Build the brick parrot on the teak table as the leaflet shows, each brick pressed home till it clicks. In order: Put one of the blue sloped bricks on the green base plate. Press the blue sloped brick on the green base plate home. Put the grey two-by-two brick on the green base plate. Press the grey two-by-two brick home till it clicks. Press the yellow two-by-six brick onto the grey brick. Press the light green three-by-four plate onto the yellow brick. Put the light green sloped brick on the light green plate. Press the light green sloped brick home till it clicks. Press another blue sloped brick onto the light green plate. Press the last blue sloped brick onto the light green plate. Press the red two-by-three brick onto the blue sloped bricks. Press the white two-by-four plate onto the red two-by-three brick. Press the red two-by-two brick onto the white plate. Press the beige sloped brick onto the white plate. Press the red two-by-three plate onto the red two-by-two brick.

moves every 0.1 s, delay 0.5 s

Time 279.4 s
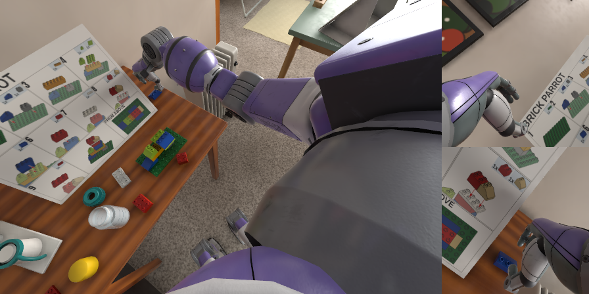C566 R430623367500600500413500549026t516518607i516575607m506544574r490540566e512577314 L363553279456583536544554429050t516486624i524421625m506421625r490459566e397558176 E460566

R501519500
R501523499
R500520500
R500516500
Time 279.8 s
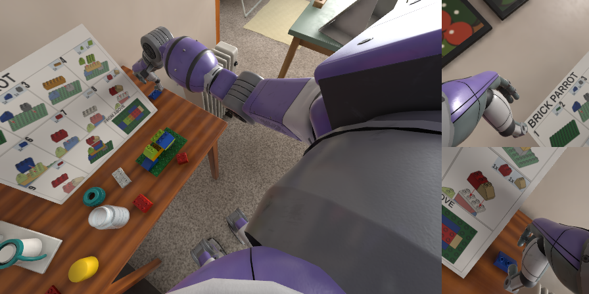C566 R430623367500600500413500549026t516518607i516575607m506544574r490540566e512577314 L362552278456582535548555432050t516486624i524421625m506421625r490459566e397559177 E460566

R500512500
R500507500
R500502500
hold
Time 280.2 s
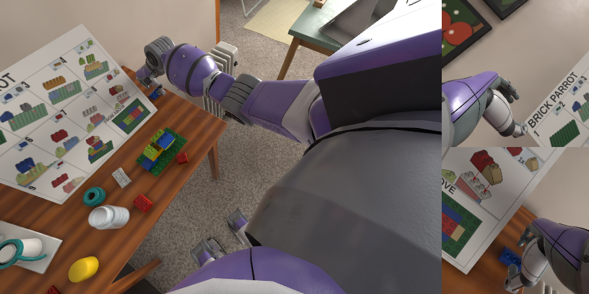C566 R431631367500600500413500550026t516518607i516575607m506544574r490540566e512577313 L362552278455582535548555431050t516486624i524421625m506421625r490459566e397559177 E460566

hold
Rt500505500i500496501
hold
Ri501495501
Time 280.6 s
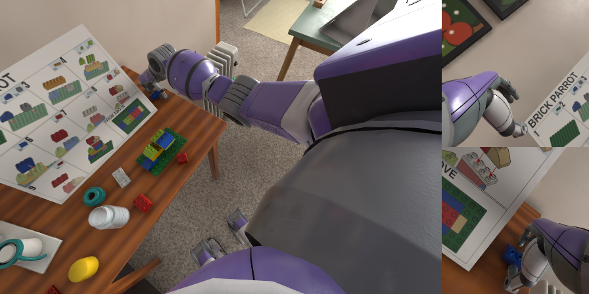C566 R431635368500600500413500550026t516518607i516575607m506544574r490540566e510577312 L362552278455582535548555431050t516486624i524421625m506421625r490459566e397559177 E460566

Ri501495500
Rt500497500i501495500
Ri500495500
Ri500495500
R500501500i500495501
Rt500499500i501495501
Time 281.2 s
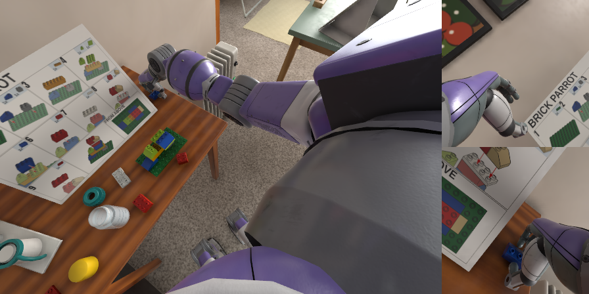C566 R431635368500600500413500550020t516522607i517571608m506544574r490540566e510577312 L362552278455582535548555431050t516486624i524421625m506421625r490459566e397559177 E460566

Rt500503499i500500499
Rt500506498i500498498m500500498r500500498
Rt500507498i500498498m500500497r500500497
Ri501496499m500500497
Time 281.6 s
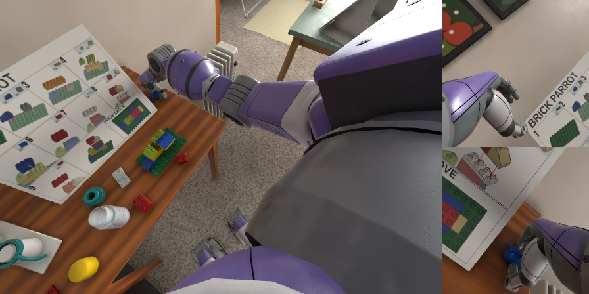C566 R431635367500600500413500550020t516520607i517565607m506544574r490540566e510577312 L362552278455582535548555431050t516486624i524421625m506421625r490459566e397559177 E460566

R500501500t500503499m500500497r500500497
R500502500m500500497r500500497
Rm500500497
Rm500500497r500500497
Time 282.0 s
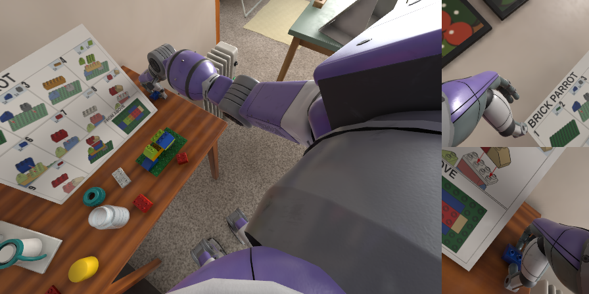C566 R431635367500600500413500550017t517522606i518565607m507544573r490540565e510577312 L362552278455582535548555431050t516486624i524421625m506421625r490459566e397559177 E460566

hold
Rm500500497r500501497
hold
Rm500500497r500501498
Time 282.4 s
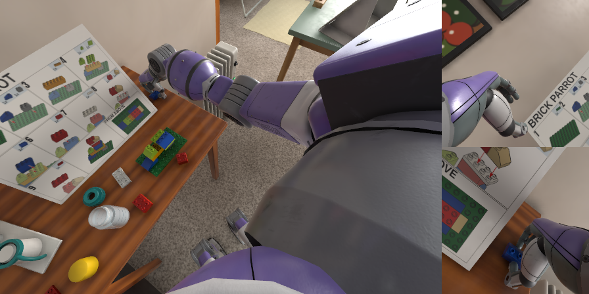C566 R431635368500600500413500550017t517523607i518566607m507544569r490540561e510578312 L362552278455582535548555431050t516486624i524421625m506421625r490459566e397559177 E460566

R500500500
R500494500
R499487500m500501499r500501499
R499481500
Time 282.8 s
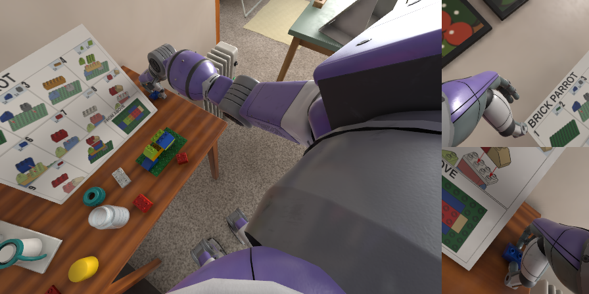C566 R431635368500600500413500550017t517523607i518566607m507544566r490541559e510578312 L362552278455582535548555431050t516486624i524421625m506421625r490459566e397559177 E460566

R500477500
R501474500500500501500
R506475494503500504500
R517478483508500508500
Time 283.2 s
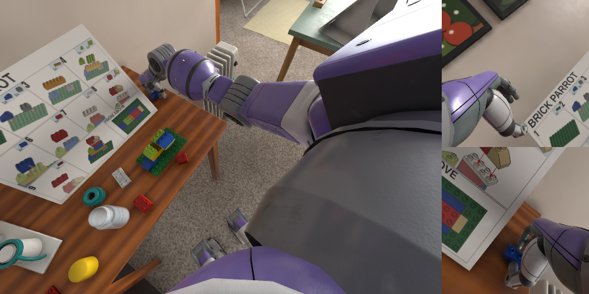C566 R431634367501600500413500550017t517523607i518566608m507544563r490542557e511578312 L362552278456582535548555431050t516486624i524421625m506421625r490459566e397559177 E460566

R530487472512500512500
R538497463513500513500
R540505459508500508500
R537510461498500498500
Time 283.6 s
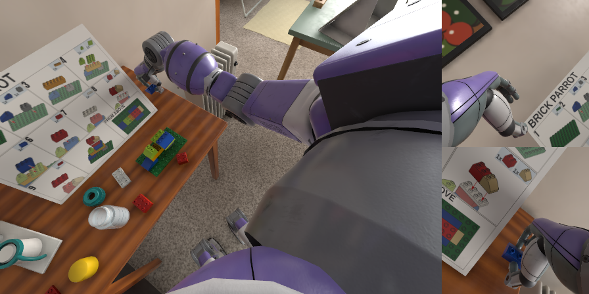C566 R431623367499600501413499550017t517523607i518566608m507545563r490543556e515579313 L362552278455582535548555431050t516486624i524421625m506421625r490459566e397559177 E460566

R532516468489500490500
R523522477486500486500
R513525486488499488500
R506524494492499492500
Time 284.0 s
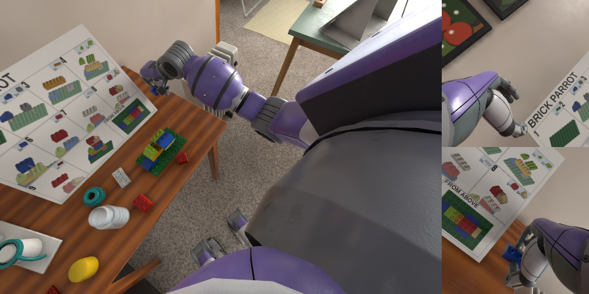C566 R441618357485597516415479548017t517523607i518566608m507545563r490543556e534589304 L362552278456582535548555431050t516486624i524421625m506421625r490459566e397559177 E460566

R502518498496500496500
R500508500
hold
hold
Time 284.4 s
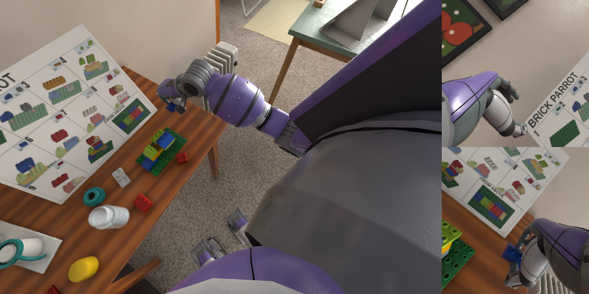C566 R455625343494600507414491550017t517523607i518566608m507545563r490543556e546592298 L362552278455582535548555431050t516486624i524421625m506421625r490459566e397559177 E460566

R500504500
R500508500
R500509500
R500506500
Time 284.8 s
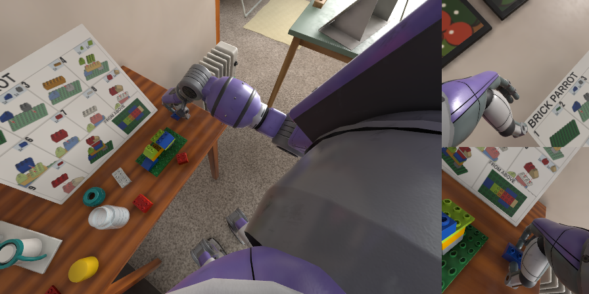C566 R457632342501600499413501550017t517523607i518566608m507545563r490543556e544592298 L362552278455582535548555431050t516486624i524421625m506421625r490459566e397559177 E460566

R500503500
hold
hold
Rt500501499i500497499
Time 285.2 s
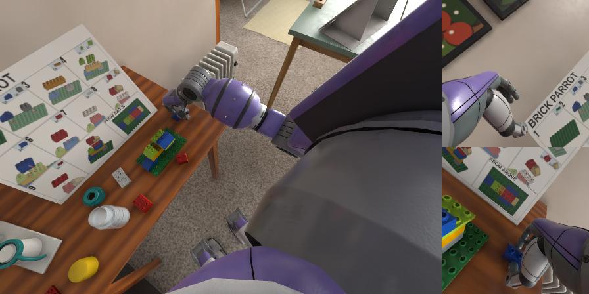C566 R457634342501600499413501550017t517523607i518566608m507545563r490543556e544593298 L362552278455582535548555431050t516486624i524421625m506421625r490459566e397559177 E460566

Rt500501500i500499500
Rt500499500i500501500
Rt500498500i500502500
Rt500497500i500503500
Rt500497500i500503501
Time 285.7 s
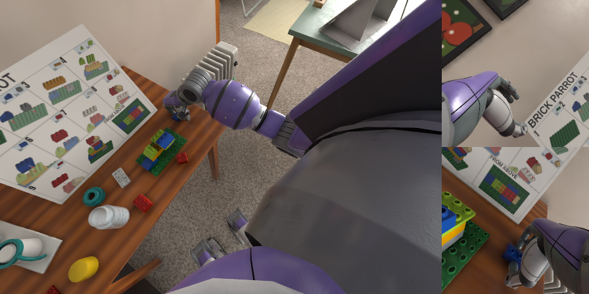C566 R457635342501600500413501550017t517523607i518566608m507545563r490543556e544593298 L362552278455582535548555431050t516486624i524421625m506421625r490459566e397559177 E460566

Rt498491502i498512500m500499504r500499504
Rt496487506i497517503m500499506r500499505
Rt497487506i497517503m500500506r500499505
Rt495489506i497512503m500500506r500499505
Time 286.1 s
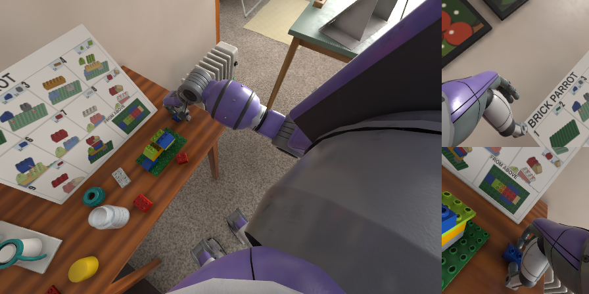C566 R457635342501600500413501550019t517522607i518567607m507545563r490543556e544593298 L362552278455582535548555431050t516486624i524421625m506421625r490459566e397559177 E460566

Rt498490504i499502501m500500506r500499505
Ri501495500
Rt500491503
R503506499r500500501
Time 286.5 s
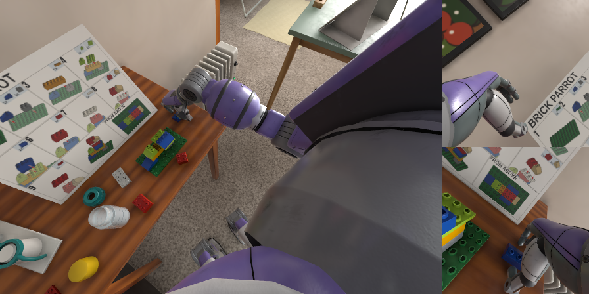C566 R456634342501600500413501550033t515514609i516580609m507544567r490541560e544593298 L362552278455582535548555431050t516486624i524421625m506421625r490459566e397559177 E460566

Ri500498500
Rt501492501
R503504499
R503499500t502493501
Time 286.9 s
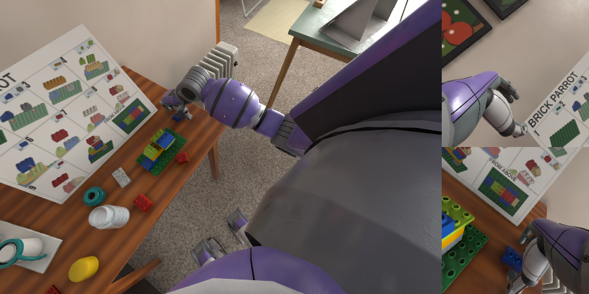C566 R456633342501600500413501550037t513512612i515583611m507544574r490540565e543593298 L362552278455582535548555431050t516486624i524421625m506421625r490459566e398559177 E460566

R502492500t502495501
R500485500t502499500
R499479500t501506498
R500477500t500508496
R500480500t500507496
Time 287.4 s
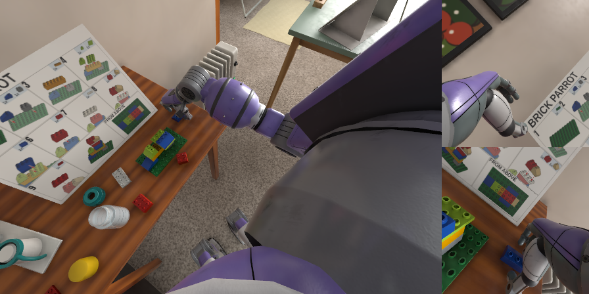C566 R456633342502600499413502550038t513509613i515580610m507544574r490540566e543592298 L362552278456582535548555431050t516486624i524421625m506421625r490459566e398559177 E460566

hold
R500498501
hold
hold
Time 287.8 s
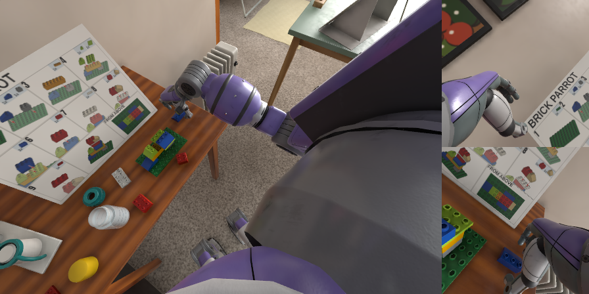C566 R457626342501600500413501550039t515508613i515580610m507544574r490540566e544591300 L362552278455582535548555431050t516486624i524421625m506421625r490459566e397559177 E460566

R500500500
R500498500 L501501501t499503500i500496500m500497500
R500490500 L508506506499505501500t499508500i500491500m500491500
R500480500 L518511512498510502500t500509500i500490500m500491500
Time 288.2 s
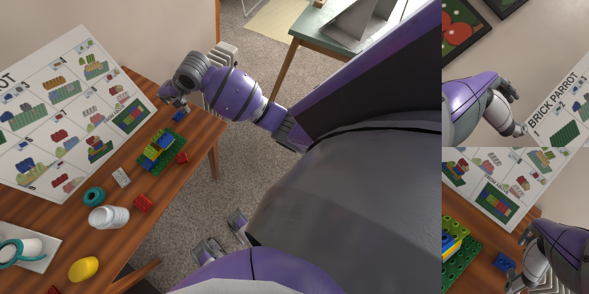C566 R457623342501600499413501550034t515513609i515580610m507544574r490540566e544591301 L362552278455582535548555431050t516486624i524421625m506421625r490459566e397559177 E460566

R502471502504503504500 L528516517497512502500
R506465506509505509500 L535520522497512501500t500503500
R514468517512506511500 L540522525498513501500
R520474529513507512500 L541523526499513501500
R523479536513507512500 L543524528500513500500
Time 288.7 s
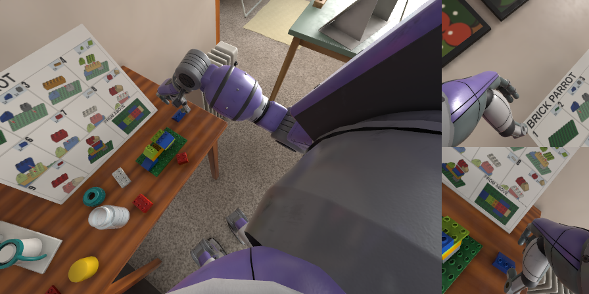C566 R457621342501600500413501550034t515513609i515580610m507544574r490540566e544591301 L363553279456582536545555430056t515489624i524418625m506418625r490459566e398559177 E460566

R524483538514507511500 L543523528500513500500
R523485536514507511500 L543523527499514500500e507515519
R521486533515507510500 L543523527499514500500e507514520
R518489528514507508500 L542521527500513500500e509514521
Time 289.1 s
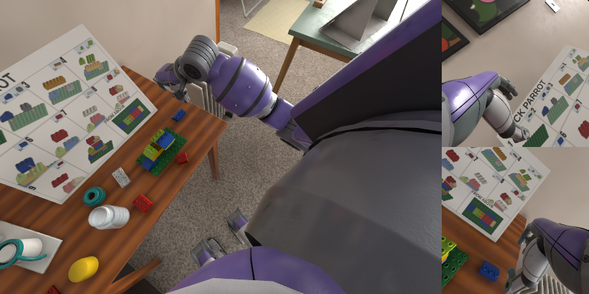C566 R459607346491599511417487554034t515513609i515580610m507544574r490540566e548590301 L377561288461583540531553421069t515495624i524411625m506412625r490459566e399564181 E460566

R515491524512507506500 L543521528500513500500
R511493519507507504500 L542521528498513498500
R508494514503507503500 L543521528495514496500
R505496508 L543520529491514495500
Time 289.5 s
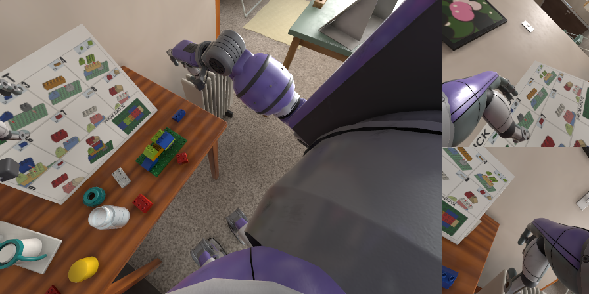C566 R469599362477592532427462557034t515513609i515580610m507544574r490540566e559589299 L396571300469583546514552416069t515495624i524411625m506412625r490459566e403572189 E460566

L543520529489514496500
L542520529488513498500
L543521530487513499500
L543523530486513499500
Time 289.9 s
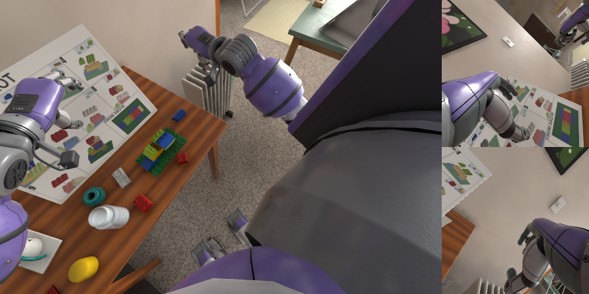C566 R475594373472583549437446556034t515513609i515580610m507544574r490540566e561591295 L415580313479584550498551414069t515495624i524411625m506412625r490459566e407578199 E460566

L541525529486513500500
L538529526486513501500
L532533522487513501500
L522535516487513500500
